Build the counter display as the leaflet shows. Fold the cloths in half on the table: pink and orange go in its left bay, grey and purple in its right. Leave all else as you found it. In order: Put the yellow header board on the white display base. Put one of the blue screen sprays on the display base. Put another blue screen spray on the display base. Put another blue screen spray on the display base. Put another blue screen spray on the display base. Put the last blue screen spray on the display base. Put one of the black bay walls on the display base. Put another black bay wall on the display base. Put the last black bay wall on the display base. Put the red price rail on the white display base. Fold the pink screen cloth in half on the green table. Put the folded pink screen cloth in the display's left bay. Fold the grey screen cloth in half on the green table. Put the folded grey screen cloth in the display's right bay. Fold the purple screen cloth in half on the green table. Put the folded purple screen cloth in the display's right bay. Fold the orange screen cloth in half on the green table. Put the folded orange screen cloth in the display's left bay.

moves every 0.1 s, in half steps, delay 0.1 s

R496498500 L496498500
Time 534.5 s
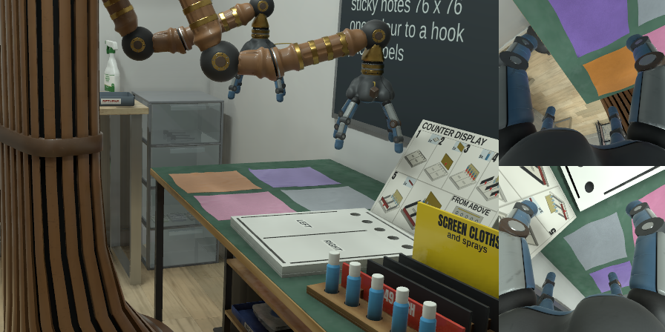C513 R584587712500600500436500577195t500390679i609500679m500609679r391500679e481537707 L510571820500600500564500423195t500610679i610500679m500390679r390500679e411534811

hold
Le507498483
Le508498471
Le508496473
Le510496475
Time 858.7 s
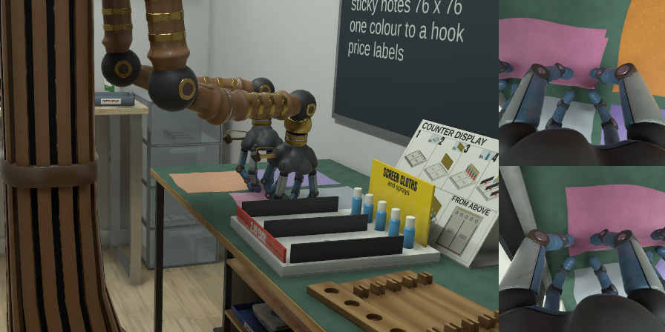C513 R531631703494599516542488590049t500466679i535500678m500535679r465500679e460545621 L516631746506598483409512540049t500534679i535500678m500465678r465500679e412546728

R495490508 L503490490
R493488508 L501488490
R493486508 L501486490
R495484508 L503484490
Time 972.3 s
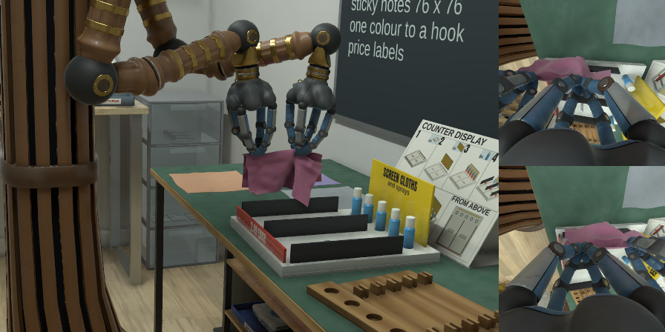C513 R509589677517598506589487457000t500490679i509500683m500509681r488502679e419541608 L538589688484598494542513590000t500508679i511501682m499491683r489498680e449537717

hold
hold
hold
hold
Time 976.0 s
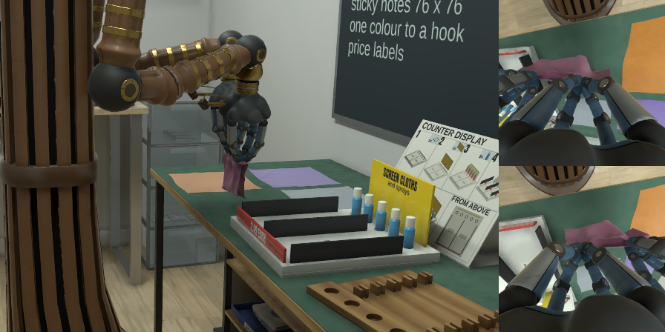C513 R498598694495598519551486585000t500491679i509500683m500509681r489501679e432544604 L491597723505598482414514550000t500508679i511501682m500491683r489498680e385543724

R496504498500488500500 L482504495500488500500
R498504498500492500500 L488504497500492500500
R500504500500496500500 L494504500500496500500
R504506502 L502506500500498500500
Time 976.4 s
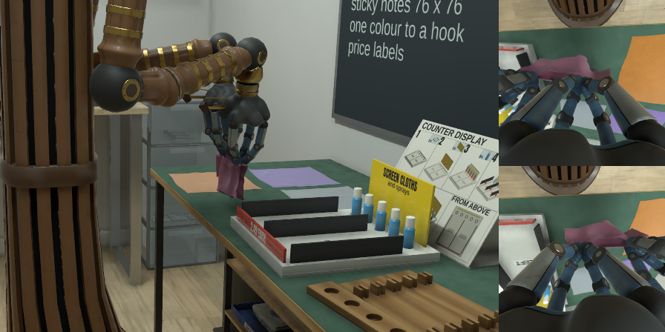C513 R498599694493598518542486590000t500491679i509500683m500509681r489501679e433544605 L487599723507598482410514541000t500508679i511501682m500491683r489498680e380542723

R510508503 L510508503
R516510503 L516510505
R520514505 L517514507
R521518508 L521516510
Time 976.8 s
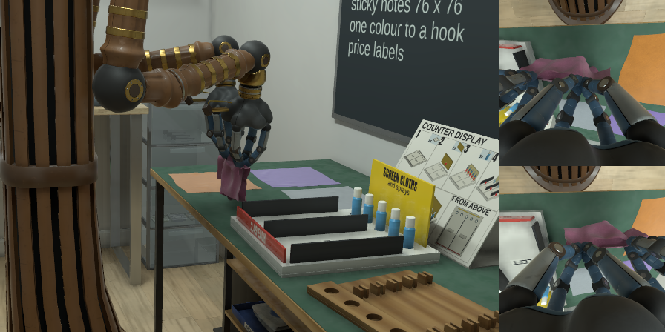C513 R500601694493598518542486590000t500491679i509500683m500509681r489501679e435544606 L489601723507598482409513540000t500508679i511501682m500491683r489498680e382542723

R525520510 L525520510
R529522510 L529522512
R531524510 L531522512
R531524510 L529524512
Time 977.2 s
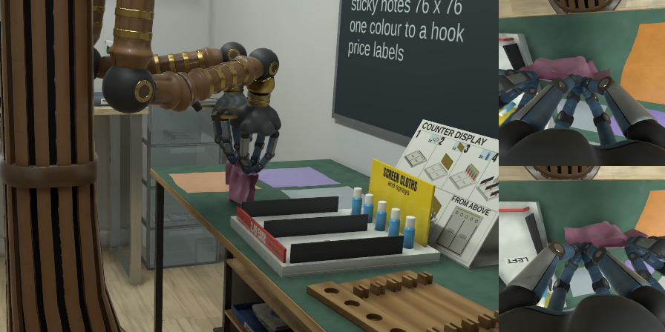C513 R506606697493598518542487590000t500491679i509500683m500509681r489501679e440545609 L495606726506598482409513540000t500508679i511501682m500491683r489498680e388544723

R529524510 L529524512
R529524510 L527524510
R529526510 L527526510
R527528510 L527528512
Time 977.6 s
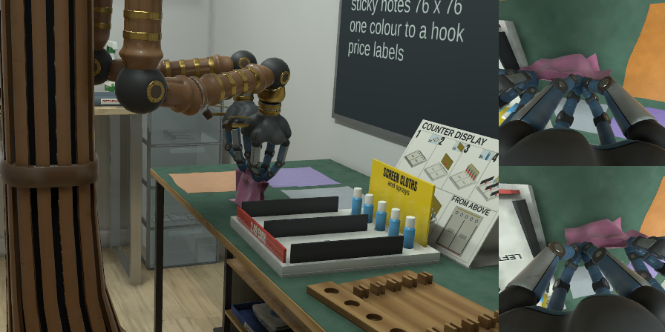C513 R513612699493598518542487590000t500491679i509500683m500509681r489501679e445545612 L502611728506598482409513540000t500508679i511501682m500491683r489498680e395545724

R525528510 L527528512
R525528508 L525528510
R525530508 L525528510
R525530510 L523530510
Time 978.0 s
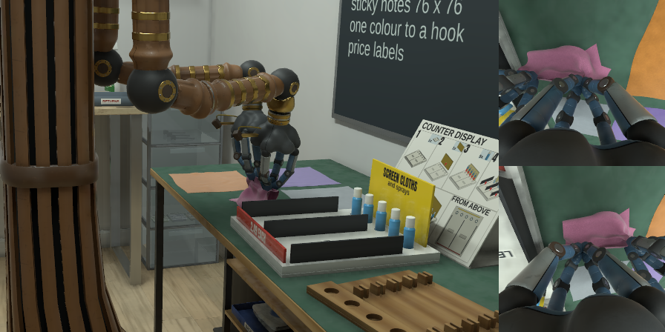C513 R520618702493598518542487590000t500491679i509500683m500509681r489501679e451546616 L509618731506598482409513540000t500508679i511501682m500491683r489498680e402545725

R523530508 L523530510
R523530508 L523530510
R521528508 L523526510
R519522507m501467476 L519522507
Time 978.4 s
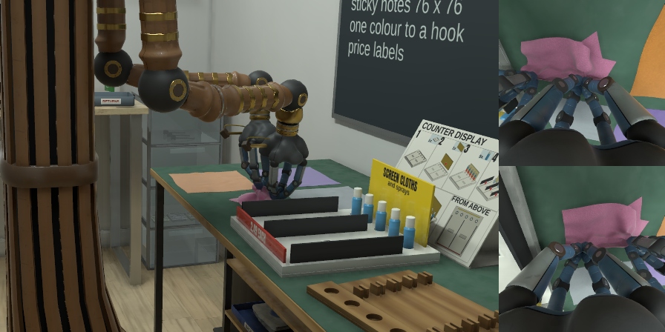C513 R525626704493598518542487590000t500491679i509500683m499509681r491499678e456545619 L515626733506598482409513540000t500508679i511501682m500491683r489498680e408546726

R516518505 L516516505
R512514503 L512512503
R510508503 L508510503
R506506502 L506506502
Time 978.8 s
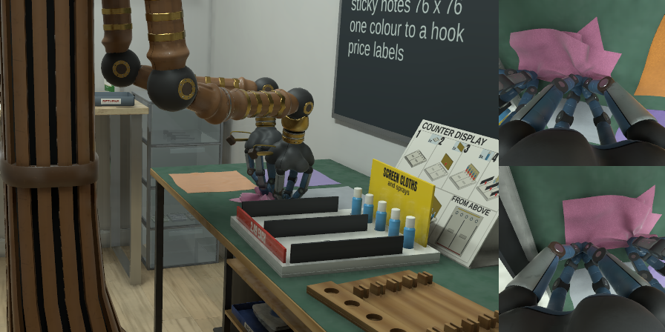C513 R530630706493598518542487590000t500490679i509500682m499509681r490500678e460545621 L519630735506598482409513540000t500508679i511501682m500491683r489498680e413545727

L504502500
R500500500
hold
hold
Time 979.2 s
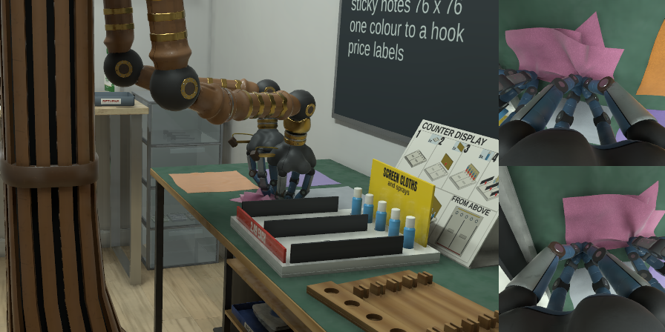C513 R531631706493598518542486590000t500490679i509500682m499509681r490500678e461545622 L520631735507598482409513540000t500508679i511501682m500491683r489498680e414545727

hold
hold
L498500498
R498498498
hold
L500498498
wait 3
Lt500480487i465499475r531502479
Lt500491492i479499483m500521486r518502486
Lt500515501i506499495m500492497r489502499
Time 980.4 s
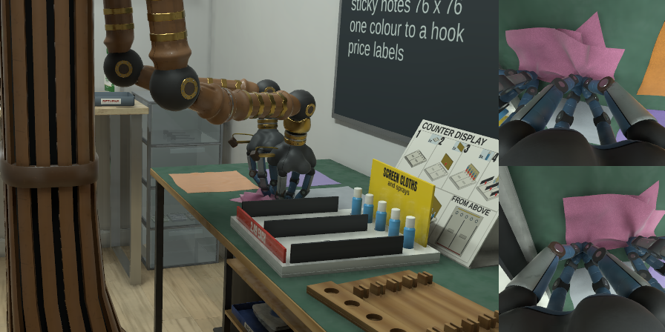C513 R531631706493598518542486590000t500490679i509500682m499509681r490500678e461545622 L520631735507598482409513540000t500508679i511501682m500491683r489498680e414545727

Lt500527500i524498499m500474498r474501500
Lt500526502i526497501m500469498r475500501
Lt500520500i525499501m500473499r479500501
Lt500509500i512500499m500487499r490500500
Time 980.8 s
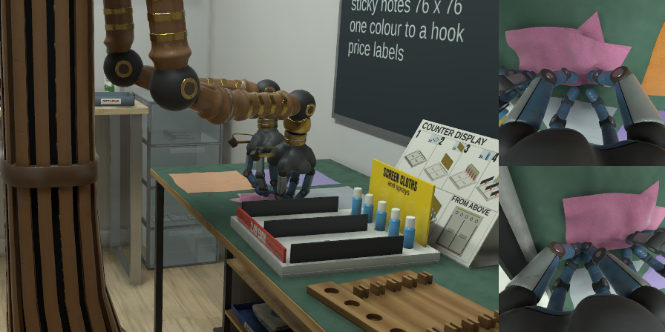C513 R531631706493598518542486590000t500490679i509500682m499509681r490500678e461545622 L520631735507598482409513540039t500532679i529500680m500473680r470500679e414545727

Lt500503500i504500499
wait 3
Lm500501500
hold
L498498500
L498496500
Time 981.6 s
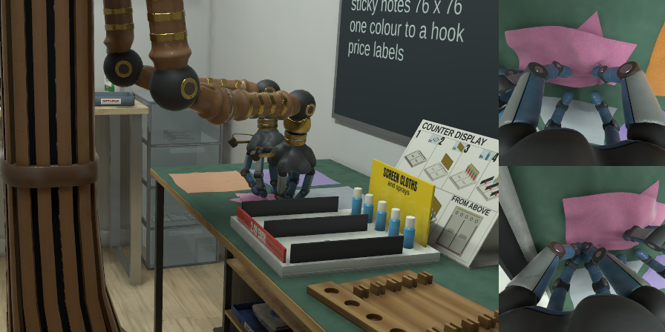C513 R531631706493598518542486590000t500490679i509500682m499509681r490500678e461545622 L520631735507598482409513540059t500540679i540500679m500460679r460500679e414545727

L496494502
L496490504
L496486504
L498484504
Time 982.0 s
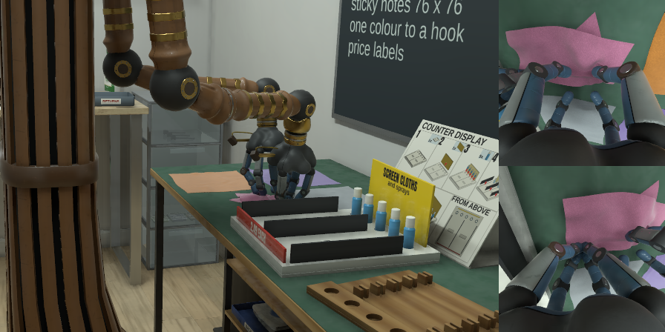C513 R531631706493598518542486590000t500490679i509500682m499509681r490500678e461545622 L520630736507598482409514540059t500540679i540500679m500461679r460500679e414545727

L498478506
L495472510
L491470511
L493468514
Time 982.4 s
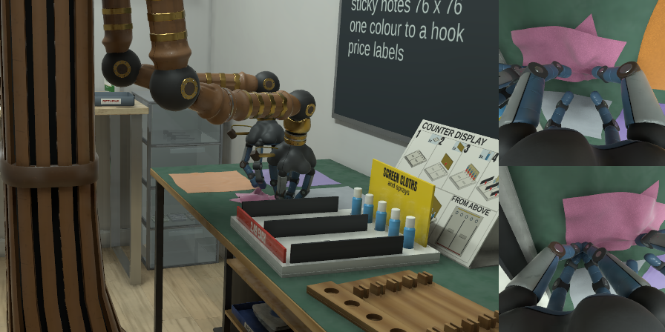C513 R531631706493598518542486590000t500490679i509500682m499509681r490500678e461545622 L519625738507598482409514540059t500540679i540500679m500461679r460500679e413545727

L493470516
L493472516
L493476514
L495482510
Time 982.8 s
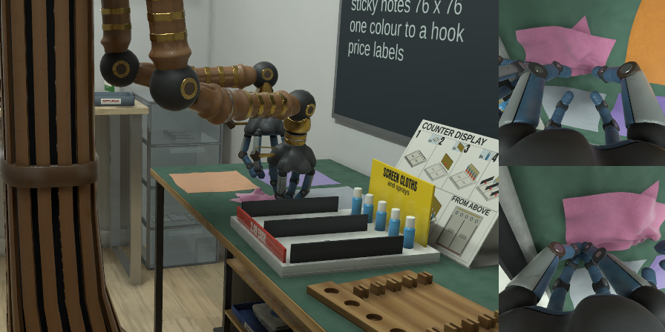C513 R531631706493598518542486590000t500490679i509500682m499509681r490500678e461545622 L518618741507598482409514540059t500540679i540500679m500461679r460500679e412545727

L496488504
L498492498
hold
L498498498
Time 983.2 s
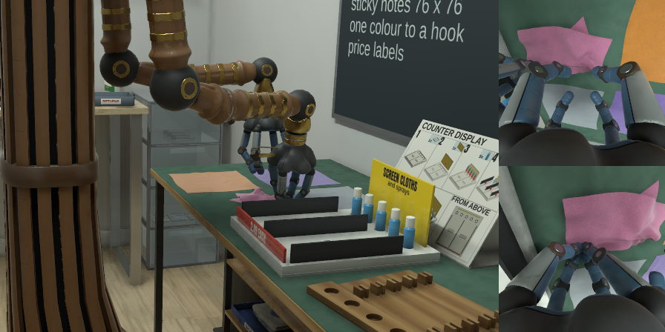C513 R531631706493598518542486590000t500490679i509500682m499509681r490500678e461545622 L517616742507598482409514540059t500540679i540500679m500461679r460500679e411545727

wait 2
Rt500517489i469500479m501472479r524500483 L496500498t500494500i495500500m500504500r505500500
Rt500501495i493500493m501492490r506500492 L494502498
Rt500483499i516500496m501515497r482500500 L492502497i495500500m500504500r505500500
Rt500477501i519500496m501523501r477501502 L490504497t500497499i496500499m500504499r504500499
Rt500481502i523500500m501522502r479501503 L488506495t500500499i498500500m500502500r502500500
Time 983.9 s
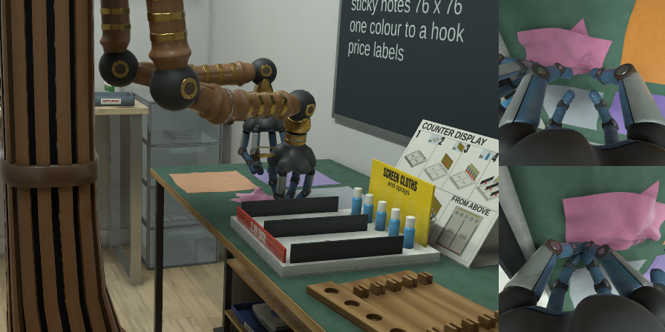C513 R531631706493598518542486590006t500486677i511500680m499512677r487499676e461545622 L516616742507598482409513540050t500534679i536500679m500464679r465500679e411546727

Rt500490501i516500501 L486508495
R498498500 L482508495502500500500t500501500
R498496504498500500500 L480510495
R496492506 L480512495
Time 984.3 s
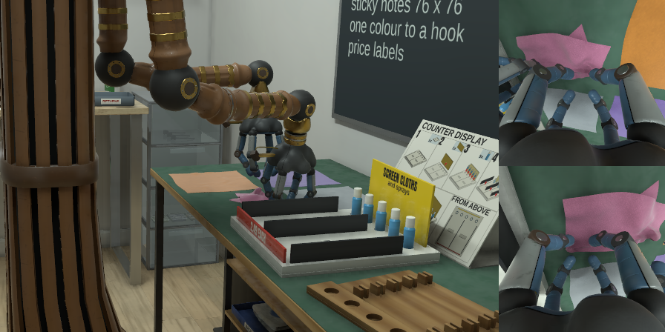C513 R531631706493598518542486590047t500467679i532500679m500533679r467500679e461545622 L513618741507598483409513540048t500534678i534500679m500466679r466500679e408546727

R496488506 L480512495
R496484506 L480510495
R494480504 L480510495
R488474503 L482512495
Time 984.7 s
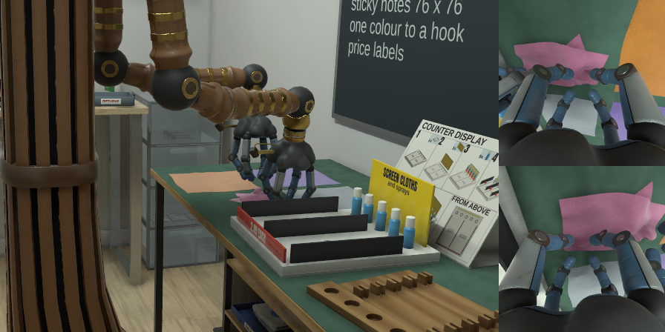C513 R530629707493598517542487590048t500466679i533500679m500534679r466500679e461545623 L509621740507598483409513540048t500534678i534500679m500466679r467500679e404545726

R480472500 L484512495502500500500
R470474498 L486514495
R460480495 L488516497
R454490493 L490518497
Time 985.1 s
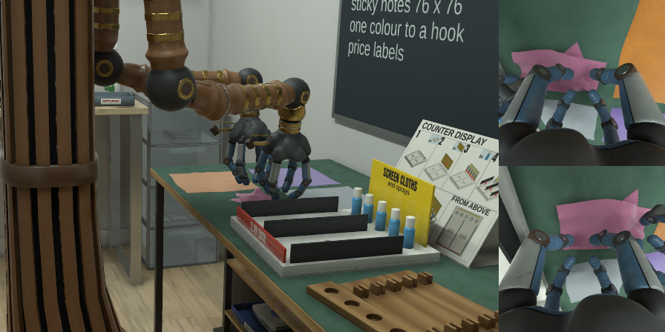C513 R525623708493598517542487590048t500466679i533500679m500534679r466500679e457545620 L506625739506598484409513540048t500534678i534500679m500466679r467500679e400545725

R450504492 L494518498
R458516493 L496518498
R468524494 L498516500
R478528494 L500512500
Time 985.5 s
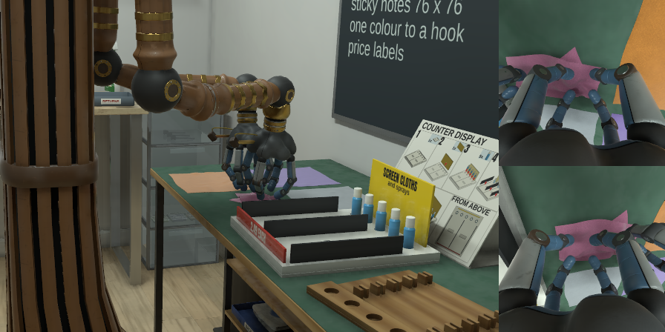C513 R516624707493598517542487590048t500466679i533500679m500534679r466500679e452545617 L505629739506598484409512540048t500534678i534500679m500466679r467500679e400545725

R486530497 L500510500
R494526498 L498506498
R498520498 L498504498
R498514498 L498506498
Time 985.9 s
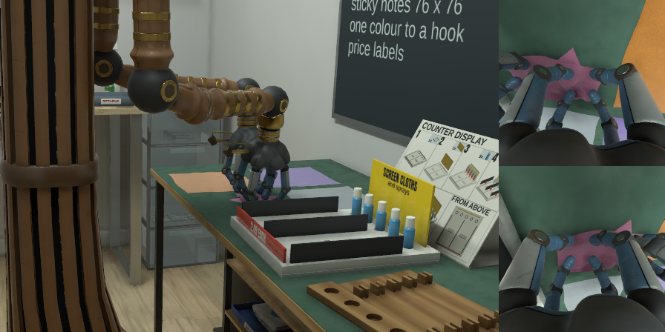C513 R513630706493598517542487590048t500466679i533500679m500534679r466500679e450546616 L505631739506598484409513540048t500534678i534500679m500466679r467500679e401545725

R498510498 L498508500
L498506500
hold
hold
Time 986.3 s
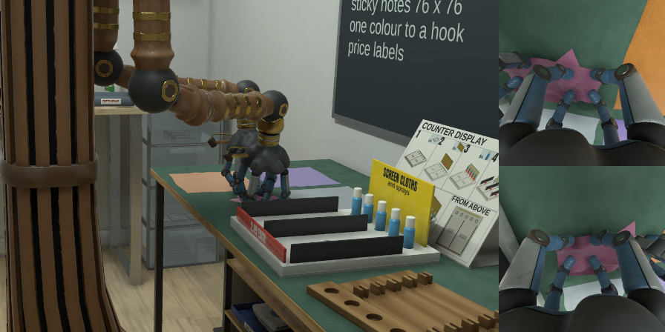C513 R513633706493598517542487590047t500467679i533500679m500534679r467500679e451545616 L505633739506598484409512540048t500534678i534500679m500466679r467500679e401545725

Lt500500501r499500500
hold
R498502500500500498500 L498500498
R494502498r499500500 L494502496
R490502495 L488502493
R486502495500500500500t500499501 L483500493
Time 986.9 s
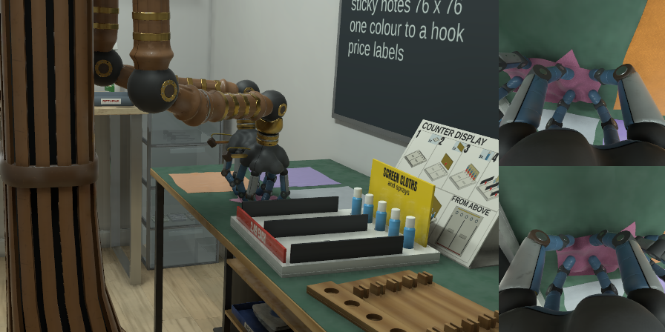C513 R513633706494598517542487590046t500467678i533500679m500534679r466500679e450545616 L504633739506599484409512540046t500532679i534500679m500466679r466500679e401545725

R483500493 L479500490t500502501
R479500490t500497502 L475500488t500503501
R477502490 L471500488
R477502490t500497501 L471500488t500503501
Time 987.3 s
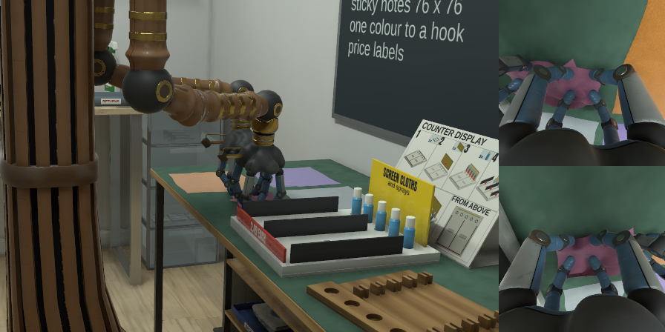C513 R509633705494598516542487590046t500468679i533500679m500534679r466500679e448546615 L500633737506599484409512540047t500532679i534500679m500466679r466500679e396545724

R477502490 L473500488t500503501
R477502492t500496501 L473502488t500503501
R479502492t500496501r500499500 L475502488
R481502491 L477500490
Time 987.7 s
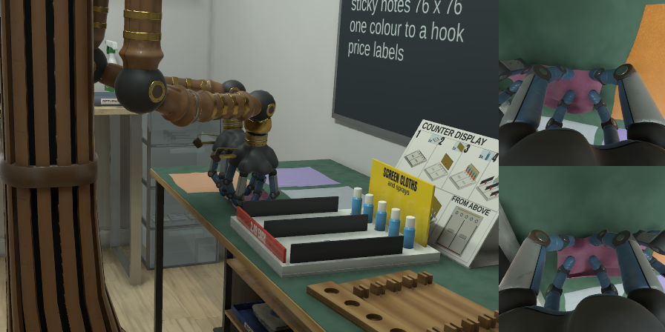C513 R505633703494598517542487590046t500467678i533500679m500534679r466500679e444545612 L494633735507599484409513540047t500533679i534500679m500466679r466500679e390544723

R484502493t500496502 L481500493t500504501
R488502495t500496502 L486502493
R492502495t500496502 L490502495
R494502496
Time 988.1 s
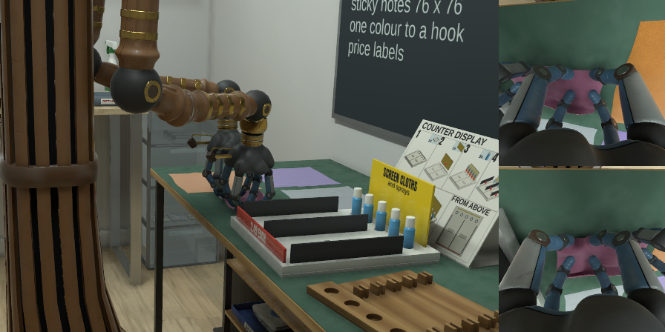C513 R502633702494598517542487590047t500467679i533500679m500534679r466500679e442545611 L491633734506599484409512540048t500534678i534500679m500466679r466500679e387543723

hold
L498500498
hold
Rt500495501
hold
R496500498t500490501i506500500m500505499r495500500 L498498498t500510501i506500500m500494500r494500500
R498496498t500489501m500506499r494500500 L500494498t500511501
R498488496t500490501m500505500 L500488498t500510501
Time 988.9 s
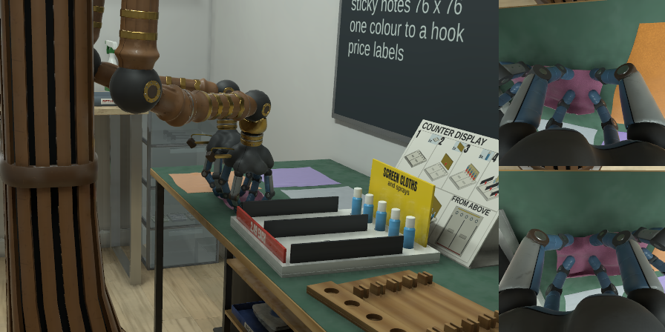C513 R502633702494598517542487590051t500464679i534500679m500535679r465500679e442545611 L490633734506598484409512540051t500536679i535500679m500465679r465500679e386543723

R500482498t500494501 L502480498500500500500t500503500
R504478500t500502499i501500500 L504476498t500497500
R510474503t500506499 L510474501t500495499
R520474504 L520474504
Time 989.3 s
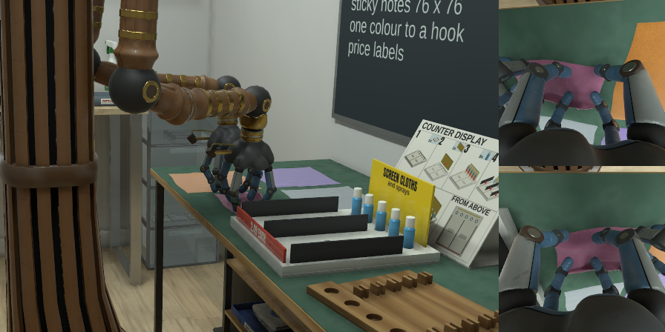C513 R503629702494598517542487590065t500454680i539500679m500539679r460500679e442545610 L491629734506598484409512540064t500544679i540500679m500460679r460500679e386543723

R530476506 L530476504
R533476509 L534478505t500499500
R535476511 L536478507
R533482509 L534482507
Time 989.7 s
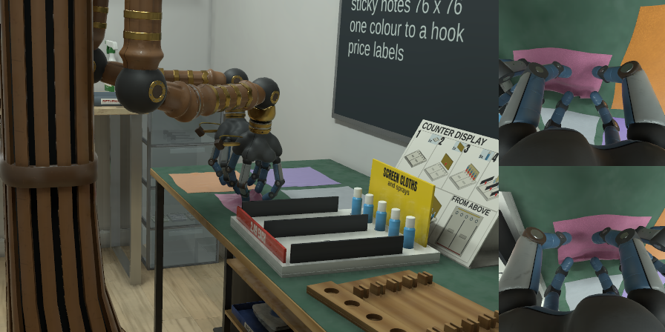C513 R509624704494598517542487590059t500460679i539500679m500539679r460500679e445545613 L497624735506598484409512540060t500540679i540500679m500460679r460500679e391544724

R531488508 L532486506
R527492508 L528492506
R522496506 L524496506
R518498503 L516498503
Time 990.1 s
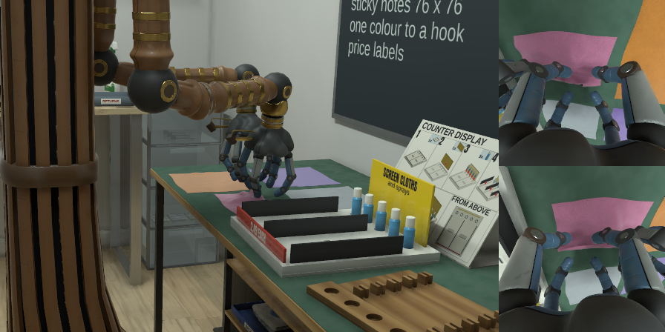C513 R516621706494598517542487590059t500460679i539500679m500539679r460500679e451546616 L505621736506598484409512540060t500540679i540500679m500460679r460500679e399545725

R514500501 L512498501
R508498501 L506498500
L502500500
hold
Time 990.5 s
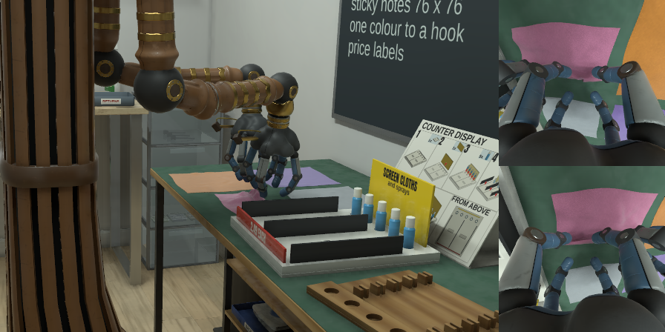C513 R519621706494598517542488590059t500460679i539500679m500539679r460500679e453545618 L508621737506598484409512540060t500540679i540500679m500460679r460500679e402545725

hold
hold
R504506498500500502500 L504504500498500500500
R510514501 L512510501496500502500
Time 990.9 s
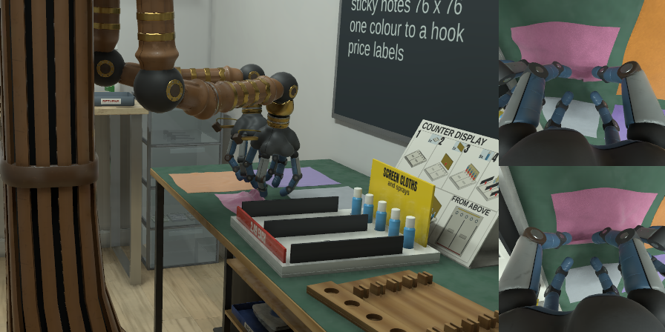C513 R519621706494598517542488590059t500460679i539500679m500539679r460500679e453545618 L508621737506598484409512540060t500540679i540500679m500460679r460500679e402545725

R516520501502500504500 L518518501496500504500
R518524501503500508500 L522524504496500504500
R514528501 L518530503496500502500
R506530500502500502500 L510530501
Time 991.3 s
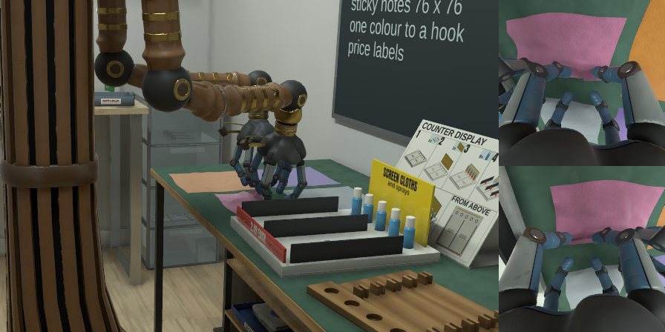C513 R523626707489598518542488590059t500460679i539500679m500539679r460500679e457545620 L512626738504598480409512540060t500540679i540500679m500460679r460500679e408546726

R500526498 L502524498498500500500
R498518500 L498518498
R498512500 L498514500
R498508500 L498508500
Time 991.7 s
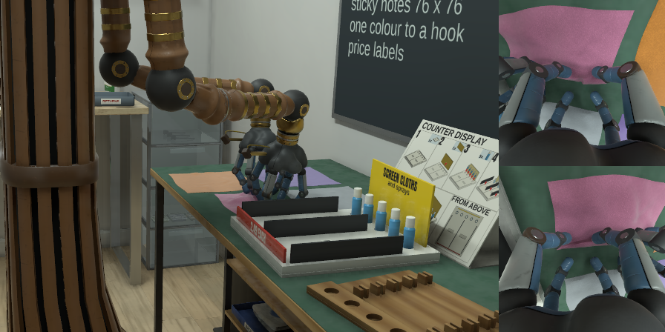C513 R523632707489598518542488590059t500460679i539500679m500539679r460500679e459545621 L513631738503598479409512540060t500540679i540500679m500460679r460500679e411545727

L498504498
R498502498
Rr499501501
hold
Rt500502500i497500500m500497500r501501501 Lt500498500i497500500m500502500r501500501
